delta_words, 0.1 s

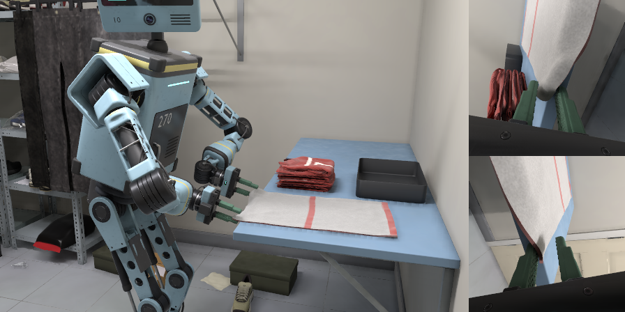R 5 526 1292, 93 27 -26, 26 -96 -7, 25. L 72 529 1546, 92 27 -27, -26 96 8, 25. Base. Camera 1361, 0 25 97, 100 0 0

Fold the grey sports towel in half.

R left 1 up 2 L left 2 up 2 tipaway 0 B500500500
